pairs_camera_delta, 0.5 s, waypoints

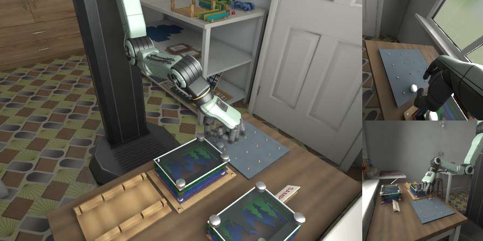R 135 61 786, -1 80 61, 95 20 -25, 18, tips 22 30 128, 23 82 130, 8 53 89, -13 48 80. Base. Camera 1304, 1 -79 -61

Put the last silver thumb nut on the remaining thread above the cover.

position x=+0 y=+10 z=+18 rotation rx=+0.5 ry=-12.1 rz=-9.1 grip=+1 thumb thumb_x=+0 thumb_y=+0 thumb_z=+0 index index_x=+0 index_y=+0 index_z=+0 middle middle_x=+0 middle_y=+0 middle_z=+0 ring ring_x=+0 ring_y=+0 ring_z=+0 | base forward=+0 left=+0 turn_left=+0.0
